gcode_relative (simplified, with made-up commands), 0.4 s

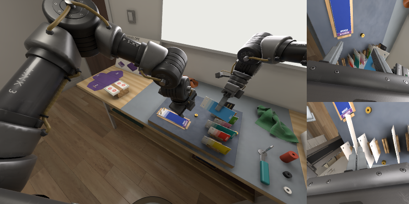R 551 -233 952, -35 31 -88, 71 -52 -47, 1. L 520 -86 956, 40 -36 -84, 65 -53 54, 71. Base. Camera 131 13 1351, 71 11 -69, 15 -99 0

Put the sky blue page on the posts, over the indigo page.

T1 G91 G1 X-46.7 Y50.4 Z7.3 A7.5 B12.1 C-5.0 S0.0
T2 G91 G1 X-7.3 Y-36.0 Z5.5 A-5.2 B-7.7 C-3.4 S71.3
